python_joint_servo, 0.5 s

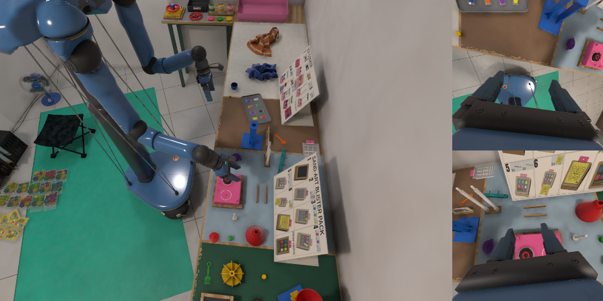R joints 20 6 91 18 -60 152, 603 -327 172, 65 5 -76, 7 -100 0, 54. L joints -13 -3 123 8 -105 -163, 437 110 242, 21 -20 -96, 0 -98 20, 94. Torso joints 831. Base. Camera 621 -864 1191, -6 54 -84, 100 8 -3
right.servo_j([0.341, 0.107, 1.581, 0.322, -1.044, 2.660])
right.gripper.move(0.054)
left.servo_j([-0.230, -0.048, 2.140, 0.143, -1.836, -2.838])
left.gripper.move(0.094)
torso.move(0.831)
base.move(0.000, 0.000, 0.000)

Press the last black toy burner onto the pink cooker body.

right.servo_j([0.337, 0.166, 1.600, 0.281, -1.117, 2.720])
